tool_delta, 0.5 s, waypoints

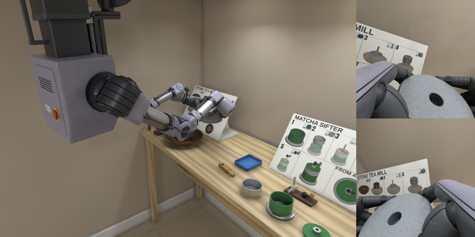R 201 476 1300, -51 58 64, 78 0 62, 96, tips 6 -24 116, 27 113 121, 5 106 125, -11 41 63, -27 38 57. L 164 477 1337, 61 58 -54, -65 -1 -76, 96, tips 5 21 118, 27 -113 121, 5 -107 125, -11 -41 62, -27 -38 57. Base. Camera 688, -1 36 93, 100 3 0

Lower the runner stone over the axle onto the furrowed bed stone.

R518499511502500498500t509519508i499488504m500495501r500499501l500500500 L518500509499500502500t510484506i499511504m500506501r500500501l500500500 B438616500
